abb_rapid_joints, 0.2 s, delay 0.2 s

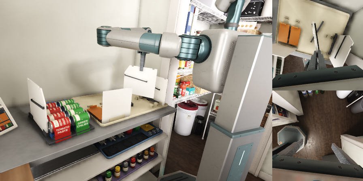R joints 22 110 -53 139 -101 56 -140, 278 -498 143, 0 0 -100, 0 -100 0, 128. L joints 93 52 -80 122 -82 99 -65, 501 250 290, 0 -1 -100, 69 -72 0, 6. Torso joints 759. Base. Camera -527 752 467, 87 -40 -29, -39 -92 10
T_ROB_R: MoveAbsJ [21.6,110.1,-53.5,139.5,-101.0,56.1,-140.0], vmax, fine, tool0;
T_ROB_R: g_MoveTo 128.0;
T_ROB_L: MoveAbsJ [92.7,51.7,-80.5,122.2,-82.3,98.5,-65.1], vmax, fine, tool0;
T_ROB_L: g_MoveTo 5.8;
Set_torso [758.7];
Set_base [0.0,0.0,0.0];

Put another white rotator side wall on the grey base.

T_ROB_R: MoveAbsJ [21.7,110.2,-53.3,139.5,-100.7,56.3,-140.1], vmax, fine, tool0;
T_ROB_L: MoveAbsJ [95.5,67.5,-80.7,123.1,-80.3,100.7,-46.7], vmax, fine, tool0;
T_ROB_L: g_MoveTo 0.0;
Set_torso [756.6];
Set_base [0.0,-0.1,0.0];
